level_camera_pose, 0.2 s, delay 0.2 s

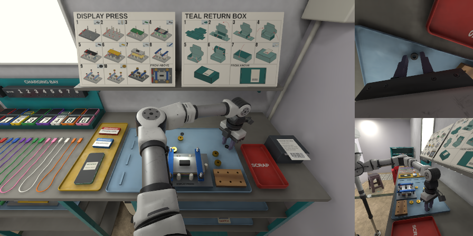R 249 542 476, 0 100 -1, 50 -1 -86, 32. Base. Head 0 38. Camera 562, 0 62 79, 100 0 0
R562635369500600499550499414032 B500500500 E500500

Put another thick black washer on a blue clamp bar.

R562637369500600499550499414011
